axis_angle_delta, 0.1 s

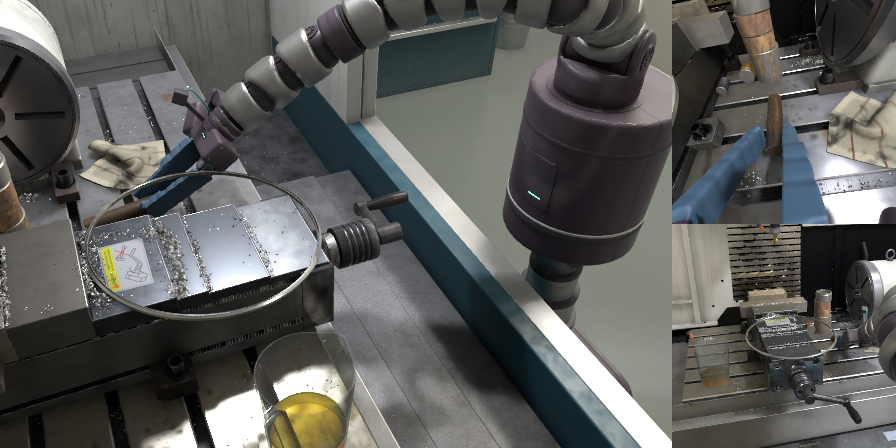R 880 -146 42, 81 -1 -58, 0 -100 1, 31. Camera 952 873 784, -31 -70 -64, -92 39 1

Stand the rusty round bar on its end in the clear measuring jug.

position: 1.4 0.0 3.6; rotation: 0.51 -0.77 0.38 0.9; gripper: 2.1
